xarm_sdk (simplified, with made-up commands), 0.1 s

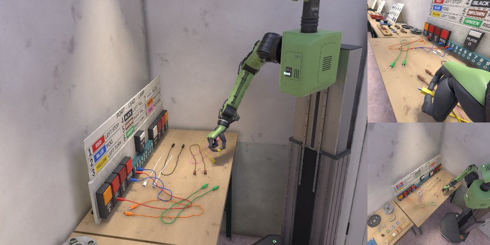R 229 -338 73, 11 36 -93, 98 -21 4, 1, tips 18 34 106, 19 57 107, 7 45 65, -10 42 57. Base. Camera 1206 824 877, -51 -77 -39, -82 57 -4
arm.set_servo_cartesian([229.3, -337.9, 72.9, 177.7, -22.0, 78.5])
arm.set_gripper_position(13)
arm.move_thumb(18.3, 34.2, 105.8)
arm.move_index(18.8, 56.7, 107.5)
arm.move_middle(6.6, 44.7, 64.9)
arm.move_ring(-10.0, 42.4, 57.3)
base.move(0.0, 0.0, 0.0)

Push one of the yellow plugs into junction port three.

arm.set_servo_cartesian([273.0, -326.7, 103.3, 177.1, -23.2, 76.7])
arm.set_gripper_position(0)
arm.move_thumb(19.2, 45.8, 100.2)
arm.move_index(20.5, 47.4, 102.7)
arm.move_middle(6.6, 45.1, 63.9)
arm.move_ring(-10.0, 43.3, 55.6)
base.move(-0.1, 0.0, 0.0)
